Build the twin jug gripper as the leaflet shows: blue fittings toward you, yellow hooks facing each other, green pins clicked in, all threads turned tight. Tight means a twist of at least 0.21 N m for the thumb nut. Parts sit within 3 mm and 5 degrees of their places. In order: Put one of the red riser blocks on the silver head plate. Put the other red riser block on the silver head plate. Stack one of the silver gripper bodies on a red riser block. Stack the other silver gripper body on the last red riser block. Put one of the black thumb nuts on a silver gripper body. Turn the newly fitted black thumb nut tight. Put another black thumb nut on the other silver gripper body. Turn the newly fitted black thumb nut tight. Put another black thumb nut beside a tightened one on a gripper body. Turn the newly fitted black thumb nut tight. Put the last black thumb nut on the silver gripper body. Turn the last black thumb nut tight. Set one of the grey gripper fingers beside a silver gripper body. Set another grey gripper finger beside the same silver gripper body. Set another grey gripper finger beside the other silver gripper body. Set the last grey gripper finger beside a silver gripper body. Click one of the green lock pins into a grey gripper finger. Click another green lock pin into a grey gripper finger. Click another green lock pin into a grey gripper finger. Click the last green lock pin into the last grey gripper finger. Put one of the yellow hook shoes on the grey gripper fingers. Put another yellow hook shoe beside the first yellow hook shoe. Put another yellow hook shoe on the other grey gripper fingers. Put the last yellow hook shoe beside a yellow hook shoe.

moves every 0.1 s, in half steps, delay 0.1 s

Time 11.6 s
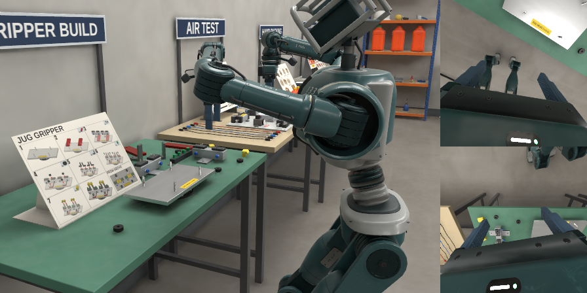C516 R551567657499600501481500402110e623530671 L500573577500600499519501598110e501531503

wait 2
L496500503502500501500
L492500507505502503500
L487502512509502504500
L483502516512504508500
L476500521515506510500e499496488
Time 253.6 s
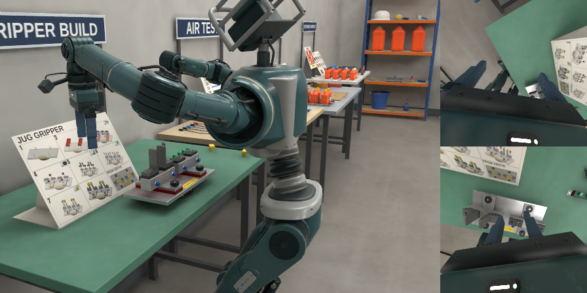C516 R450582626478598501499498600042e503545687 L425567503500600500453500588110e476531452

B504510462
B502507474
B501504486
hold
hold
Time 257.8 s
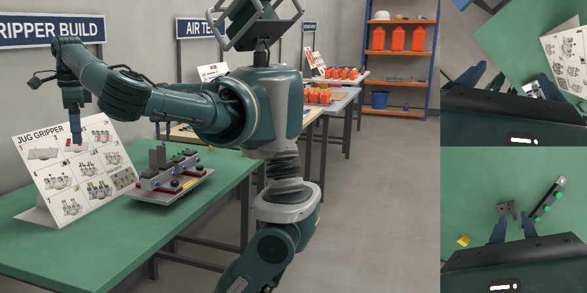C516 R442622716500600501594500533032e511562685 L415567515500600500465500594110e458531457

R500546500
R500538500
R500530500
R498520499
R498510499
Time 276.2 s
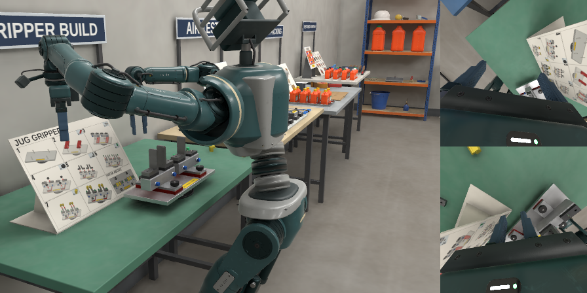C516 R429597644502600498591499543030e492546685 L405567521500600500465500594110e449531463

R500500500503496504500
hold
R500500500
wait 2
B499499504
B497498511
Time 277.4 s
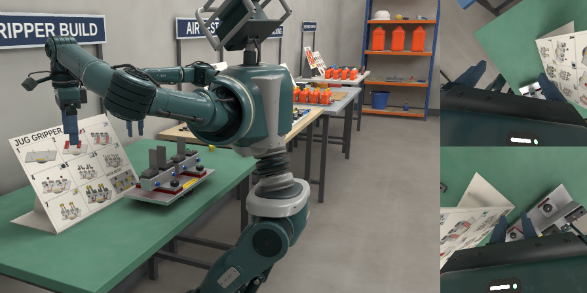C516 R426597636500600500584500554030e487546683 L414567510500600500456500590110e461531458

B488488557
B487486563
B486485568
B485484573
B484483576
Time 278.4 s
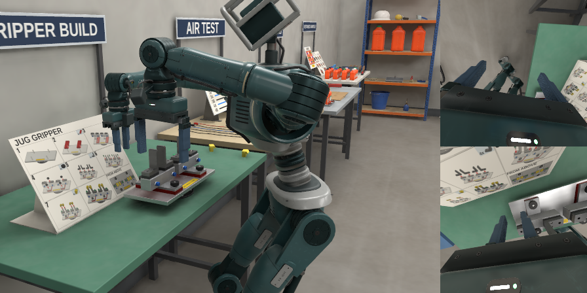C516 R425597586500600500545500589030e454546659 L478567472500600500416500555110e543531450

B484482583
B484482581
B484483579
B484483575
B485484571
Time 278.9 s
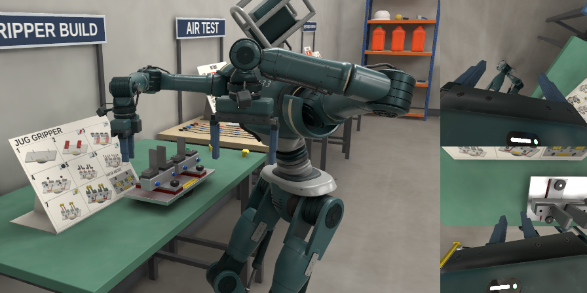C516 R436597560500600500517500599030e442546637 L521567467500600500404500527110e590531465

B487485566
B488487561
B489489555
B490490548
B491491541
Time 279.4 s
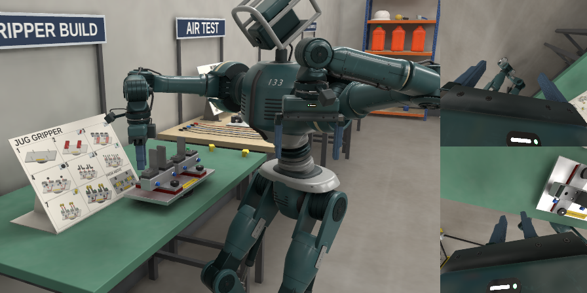C516 R448597544500600500495500600030e437546619 L551567471500600500400500506110e622531487

B493493533
B495495525
B497497517
B498498509
hold
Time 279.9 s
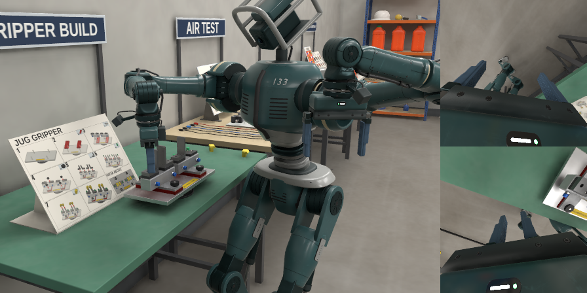C516 R456597537500600500484500599030e437546610 L566567476500600500400500495110e635531500

hold
hold
hold
hold
R499482502500500500503
R496462504500502500500
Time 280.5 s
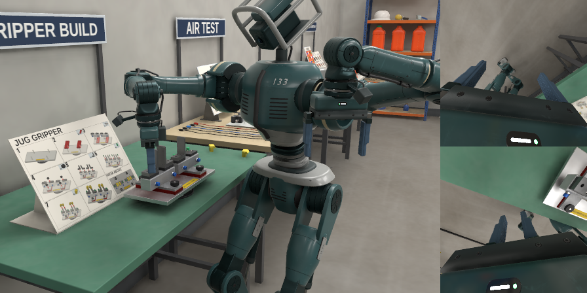C516 R456597536500600500484500599030e437546610 L567567476500600500400500495110e635531500

R486438511501508498500
R476422521502516496500
R461416534501524494500
R448420546500532491500
R437432554501540489500
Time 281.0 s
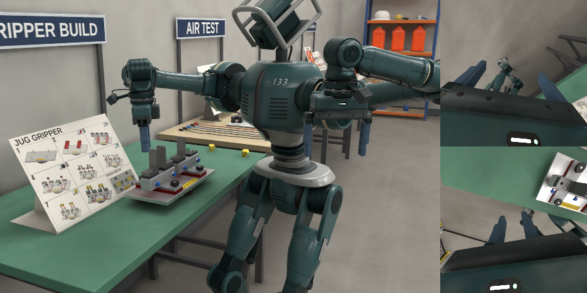C516 R451580541503600500495500600033e436539614 L567567476500600500400500494110e635531500

R430442559499542488500
R425454561499546488500
R423462564499548488500
R420470565496548489500
R418478566495550488500
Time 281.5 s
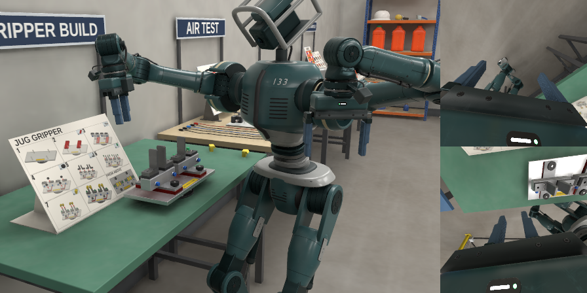C516 R435567555512599496530500595033e433536630 L567567476500600500400500494110e635531500

R418484566495552488500
R416490565494552490500
R415496567491550491500
R413502566491550491500
R413508566490552493500
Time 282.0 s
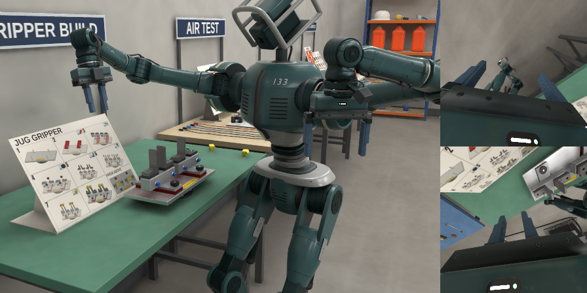C516 R410562575517597481574500568033e432539647 L567567476500600500400500494110e636531500

R414512564489552495500
R414518564489550495500
R412522563489550495500e510508538
R412530563488550496500
R414534564489548499500
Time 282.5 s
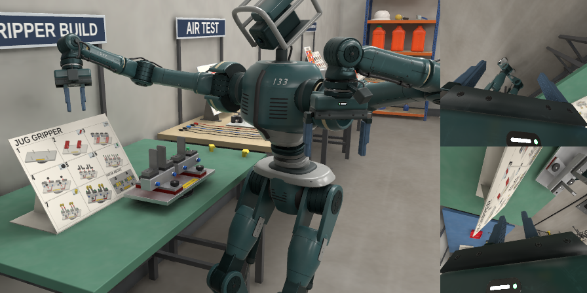C516 R387566593511593465596499527033e434542659 L567567476500600500400500494110e636531500

R417542563488548501500
R419550560488546501500
R422558557490544502500
R426564555490542502500
R430574550492538503500
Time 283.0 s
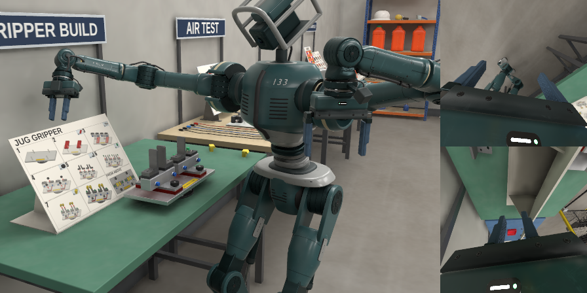C516 R365578609493588454599499484033e436547666 L567567476500600500400500494110e635532500

R437582545492534503500
R447588538494530504500
R457592532494524504500
R470590523496518503500
R481582515499512502500
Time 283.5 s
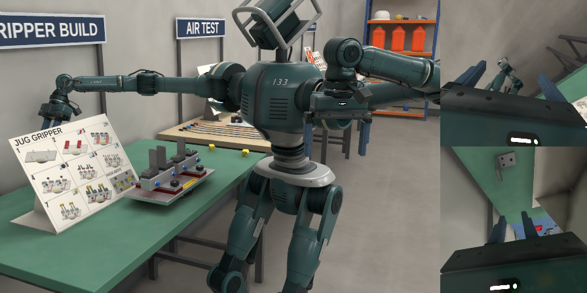C516 R350600621477585452590499456033e436554666 L567567476500600500400500494110e635532500

R489566508499506502500
R494552504
R497536501
R498522499
hold
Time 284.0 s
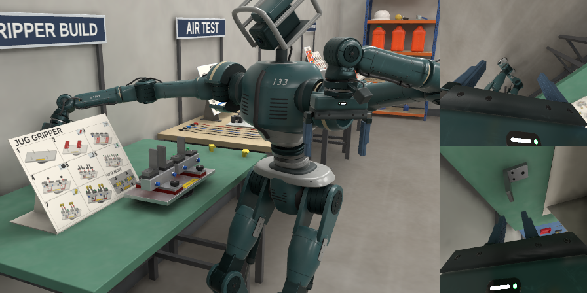C516 R347616623474584452587500451033e435560663 L567567476500600500400500494110e635532500

R500502500500502500500
hold
hold
hold
R500486500
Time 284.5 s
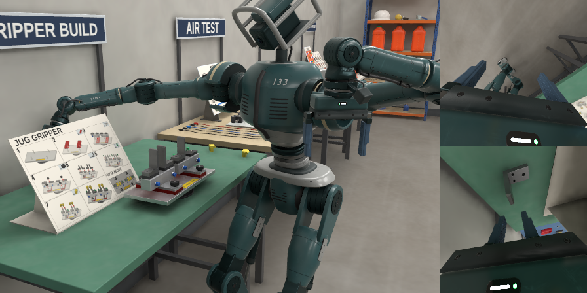C516 R347618623473584453587500451033e435560663 L567567476500600500400500494110e635532500

R500470500
R502448501
R503432499
R500420500
R500418500500498500500
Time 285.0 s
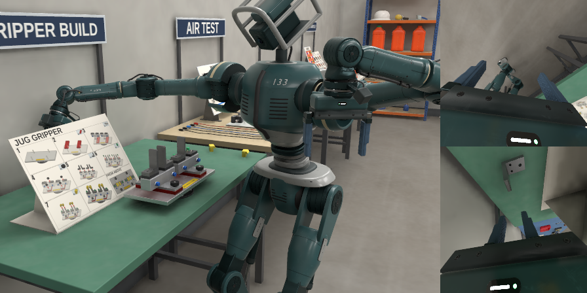C516 R347605623473584453587500451033e436556666 L567567476500600500400500494110e635531500

R501426498
R501438498
R498450499
R498462499
R500474500
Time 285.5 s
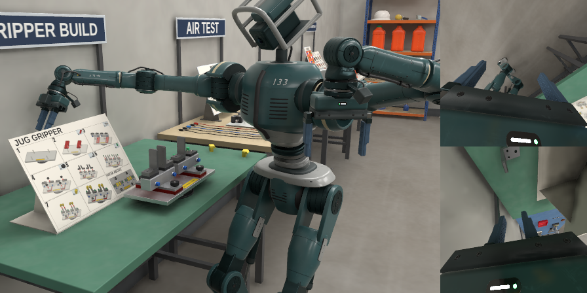C516 R347588623474584452587500451033e435551665 L567567476500600500400500494110e635531500

R500484500
hold
hold
R500500500
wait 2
R500514500
R500530500
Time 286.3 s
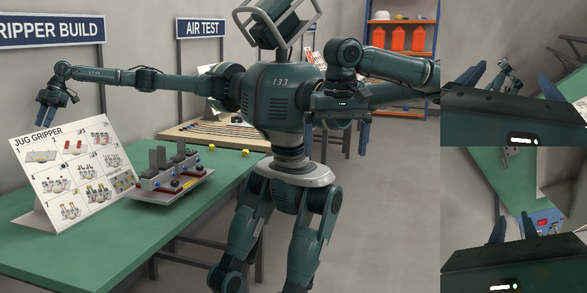C516 R347585623474584452587500451033e435549664 L567567476500600500400500494110e635531500

R500550500e504512509
R499566502e504514511
R501580503
R500582500
R500574500
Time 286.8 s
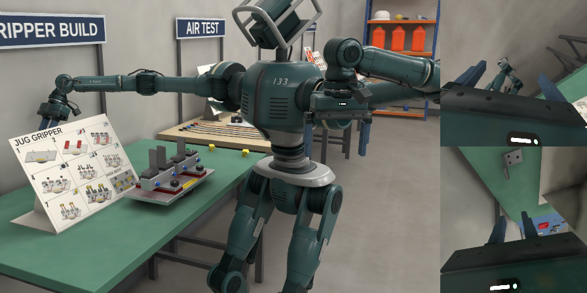C516 R347597623473584452587500451033e435553666 L567567476500600500400500494110e636531500

R500562500500502500500
R499550502
R500538500
R500526500
R500516500
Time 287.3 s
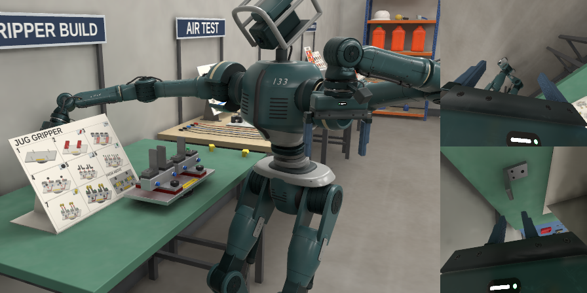C516 R347614623473584453587500451033e435559664 L567567476500600500400500494110e636531500

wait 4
R500500500
hold
hold
R500486500
R500470500
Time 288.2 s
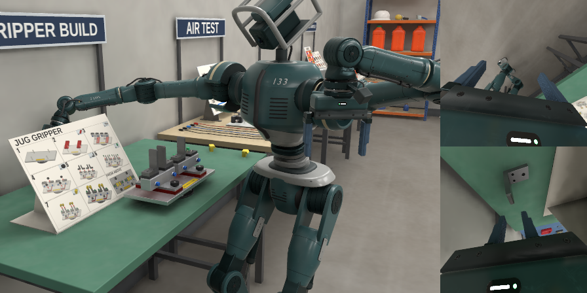C516 R347617623473584453587500451033e435559663 L567567476500600500400500494110e636531500

R500450500
R503434499
R502420501
R500418500
R499426497500498500500
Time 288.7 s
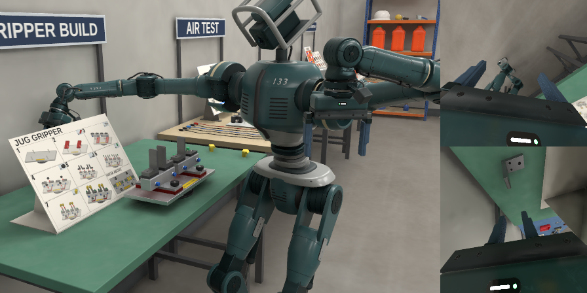C516 R347603624473584453587500451033e436554666 L567567476500600500400500494110e635531500

R501436498
R500450500
R500462500
R498474499
R500484500
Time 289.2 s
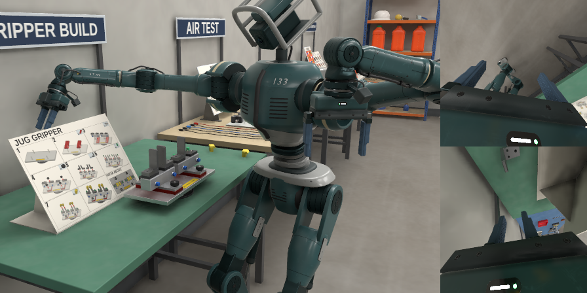C516 R347587623473584453587500451033e435550665 L567567476500600500400500494110e635531500

R500492500
R500498500
hold
hold
hold
R500514500
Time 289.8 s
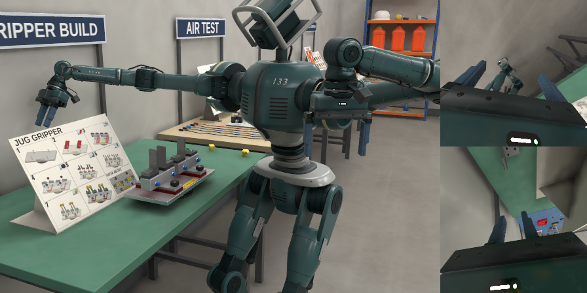C516 R347585623473584453587500451033e435549664 L567567476500600500400500494110e635531500

R500530500
R499552502
R499566502
R500578500
R500582500
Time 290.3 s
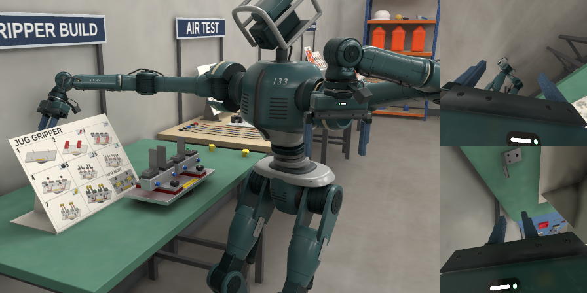C516 R347597623474584453587500451033e435552665 L567567476500600500400500494110e636531500

R500574500
R500564500
R500550500500502500500
R500538500
R500526500
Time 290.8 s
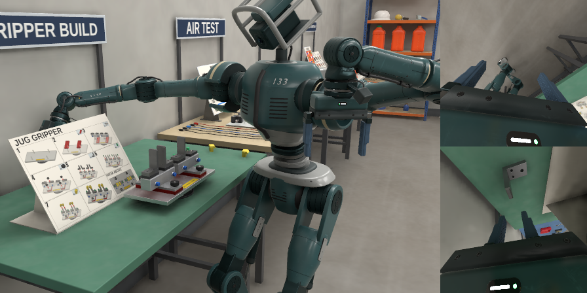C516 R347614623473584453587500451033e435558664 L567567476500600500400500494110e636531500

R500516500
R500508500
hold
hold
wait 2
R500486500
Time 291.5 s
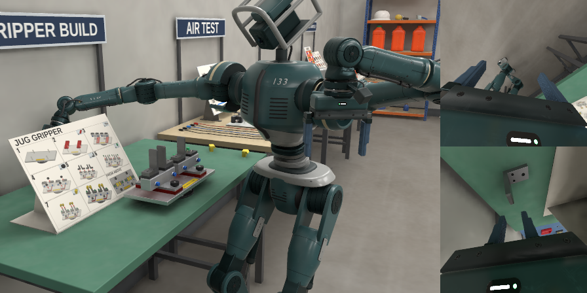C516 R347617623473584453587500451033e435560664 L567567476500600500400500494110e636531500

R500470500
R500448500
R500432500
R502422501
R502420501
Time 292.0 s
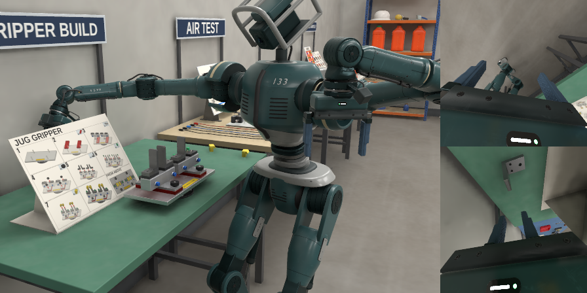C516 R347607623473584453587500451033e435556665 L567567476500600500400500494110e635531500

R501426498500498500500
R498436499
R498448499
R501460498
R500474500
